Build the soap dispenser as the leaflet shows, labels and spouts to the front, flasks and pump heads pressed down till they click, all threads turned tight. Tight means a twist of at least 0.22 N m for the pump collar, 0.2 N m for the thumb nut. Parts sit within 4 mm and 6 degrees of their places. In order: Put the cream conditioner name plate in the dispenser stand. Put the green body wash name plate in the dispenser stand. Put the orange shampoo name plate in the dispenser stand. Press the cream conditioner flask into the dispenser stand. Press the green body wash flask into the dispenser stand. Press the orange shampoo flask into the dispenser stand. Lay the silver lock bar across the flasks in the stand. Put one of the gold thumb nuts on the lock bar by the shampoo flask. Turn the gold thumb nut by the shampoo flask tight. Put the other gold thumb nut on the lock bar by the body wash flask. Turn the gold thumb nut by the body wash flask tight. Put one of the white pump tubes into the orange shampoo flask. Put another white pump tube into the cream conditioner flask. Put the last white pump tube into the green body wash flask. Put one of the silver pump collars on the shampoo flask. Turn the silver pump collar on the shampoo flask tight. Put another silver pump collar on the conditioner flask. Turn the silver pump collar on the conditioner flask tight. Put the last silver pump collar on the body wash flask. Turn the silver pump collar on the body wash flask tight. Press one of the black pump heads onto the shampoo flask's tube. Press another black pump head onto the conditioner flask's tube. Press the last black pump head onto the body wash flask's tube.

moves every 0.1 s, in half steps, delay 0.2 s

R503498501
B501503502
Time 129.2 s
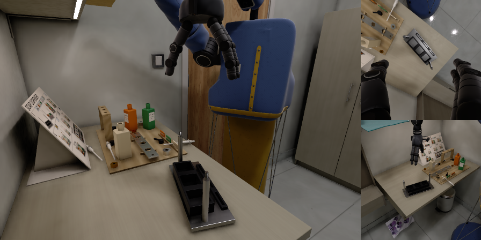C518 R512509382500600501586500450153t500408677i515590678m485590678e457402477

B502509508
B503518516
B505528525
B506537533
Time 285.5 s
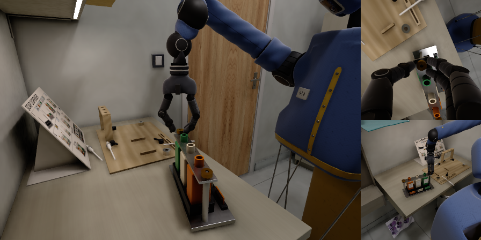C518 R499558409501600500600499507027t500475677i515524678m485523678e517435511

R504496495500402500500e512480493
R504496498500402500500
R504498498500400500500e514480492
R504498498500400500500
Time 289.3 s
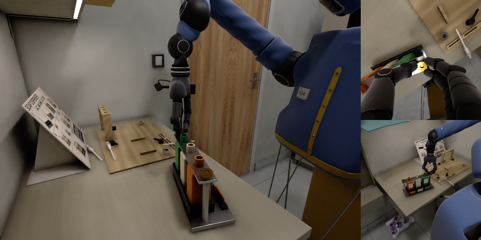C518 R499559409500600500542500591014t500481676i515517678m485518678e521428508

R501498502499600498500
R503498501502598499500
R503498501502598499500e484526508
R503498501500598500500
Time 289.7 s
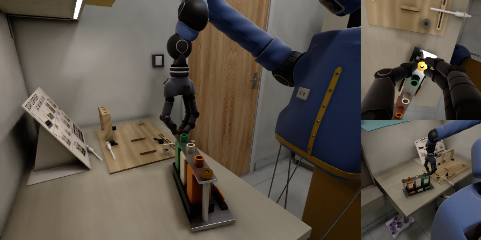C518 R499559409501600500592500538014t500481676i515517678m485518678e517434511

R504498503500596500500e486524512
R504498503500596500500
R504498500500594500500e487522509
R504498500500594500500
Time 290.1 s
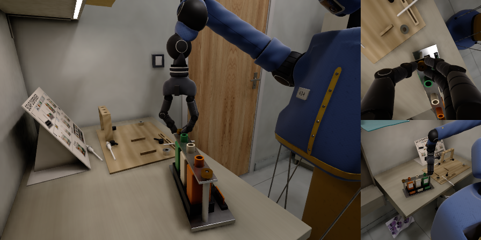C518 R499559409500600500594500466014t500481676i515517678m485518678e515438513

R504498500500594500500e489522508
R504498500499594498500
R506498499499596498500e489520508
R506498499500596500500
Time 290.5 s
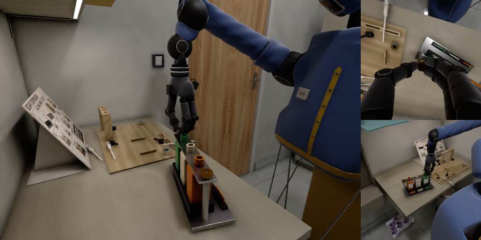C518 R499559410500600499550499413014t500481676i515517678m485518678e513442515

R506498499500594500500
R506498499500594500500e489522506
R505498497499594498500
R505498497499596498500e492518502
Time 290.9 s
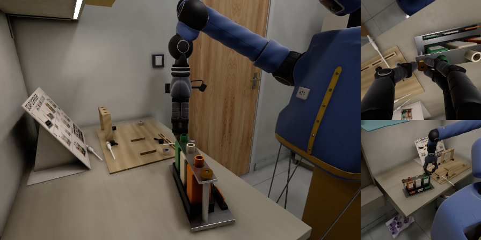C518 R500560410500600499480499402014t500481676i515518678m485518678e511446516

R505498497500594500500
R505498497500592500500
R504498498500564500500
hold
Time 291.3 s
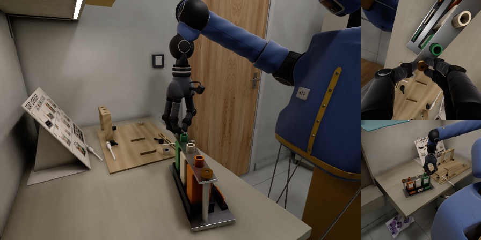C518 R500560410499600499421499439014t500481676i515518678m485518678e509450516

R504498498500504500500
Rt500505498i500497499m500495498e501498502
hold
hold
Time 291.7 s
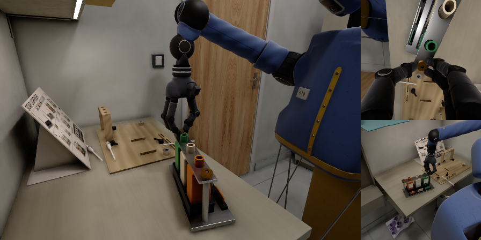C518 R500560410500600499415499448014t500482676i515518678m485518678e508450516

R502498499500496500500t500504499m500496499e504494500
R502496499500488500500t500502500i500499500m500498500e512480498
R502496499500472500500t500499500i500501500m500501500e518468495
R502494499500452500500t500498500i500502500m500502500
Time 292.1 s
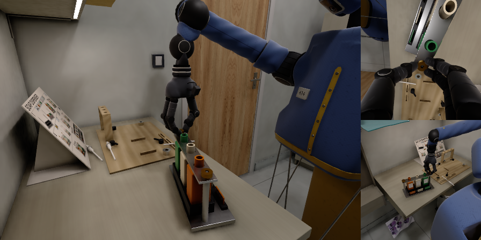C518 R500560410500600499417499445015t500481676i515519678m485518678e510447516

R502494499500430500500t500497500i500503500m500504500e509482500
R500492500500414500500t500496500i500504500m500504500
R500492500501406502500e511484499
R500496500501406502500e510484497
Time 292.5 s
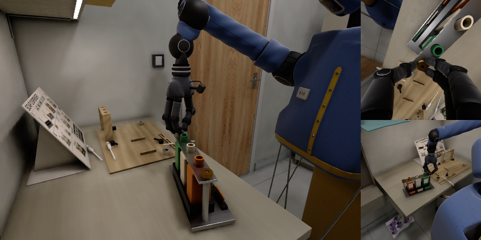C518 R500559410500600499453499412022t500478677i515522678m485522678e513442515

R502496499500406500500t500499500
R501498497500406500500t500499500e509484495
R499500498501406502500t500499500
R499496498501410502500t500499500
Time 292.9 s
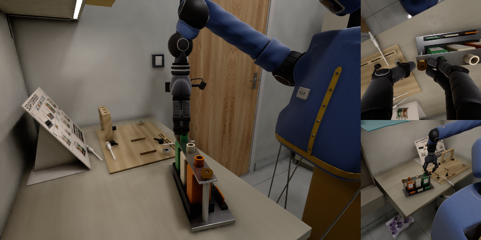C518 R499559410501600499522499402026t500476677i515524678m485524678e515438514

R501496497500414500500e499502498
R501498497500412500500
R501498497501408502500
R502496495501406502500e510482488
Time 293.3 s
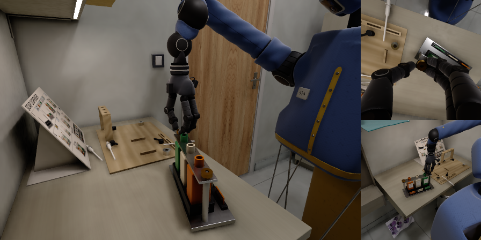C518 R499559410501600500578499438027t500475677i515524678m485524678e516436513

R502498495501402502500
R503496496500402500500e512480489
R503496496500402500500
R503498496501402502500e514480488
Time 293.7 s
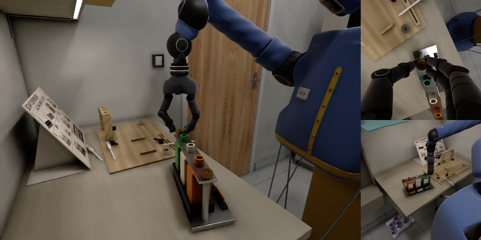C518 R499558409501600500600499505027t500475677i515524678m485524678e519431510

R503498496501402502500
R504496495500402500500e515480490
R505496497500402500500
R505498497500400500500e515478490
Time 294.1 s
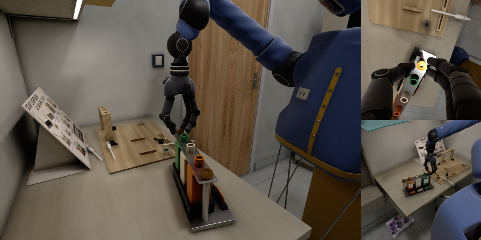C518 R499558409500600501570499572027t500475677i515524678m485524678e522426507

R505498497500402500500
R504498500501402502500
R504496500498402501500e516480492
R504498500500402500500
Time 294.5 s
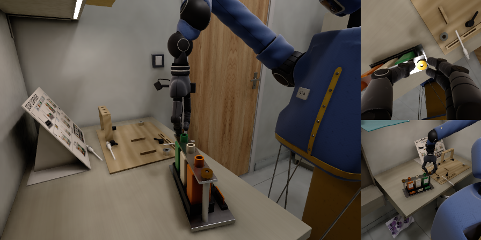C518 R500558409500600501502499600027t500475677i515524678m485524678e526422504

R504498498500402500500
R504500498500402500500e517482489
R504500500500402500500
R505500502501402502500
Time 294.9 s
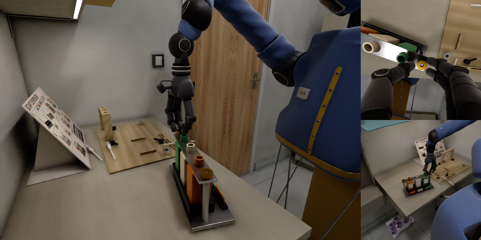C518 R500559409500600500434500575027t500475677i515524678m485524678e530417501

R504500500498404501500e517482489
R503500501500432500500
R503498501500470500500
hold
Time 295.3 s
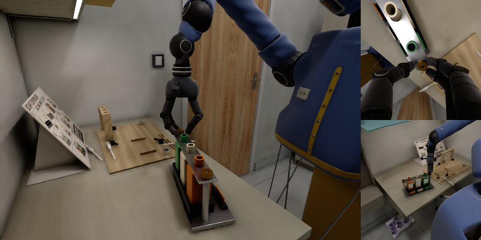C518 R500559409500600500402500520027t500475677i515524678m485524678e534412498

R502498499
Rt500502500i500498500m500498500
R503498496500502500500t500505500i500495500m500495500
R503498496500504500500i500495500
